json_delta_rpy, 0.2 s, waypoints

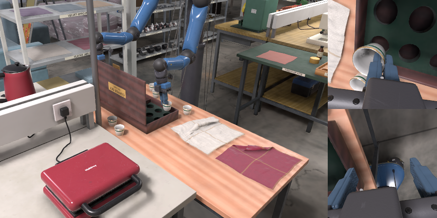R 634 -120 162, 0 0 -100, 0 -100 0, 94. L 505 378 100, -1 21 -98, 6 -98 -21, 8. Base. Camera 1583 1549 927, -59 -65 -48, -75 66 3

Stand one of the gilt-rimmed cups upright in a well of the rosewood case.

{"right": {"position": {"x": 0.1, "y": 0.1, "z": 0.0}}, "left": {"position": {"x": -2.6, "y": 1.1, "z": -26.0}, "rotation": {"roll": 0.0, "pitch": 0.1, "yaw": 0.0}, "grip": 0.00}}
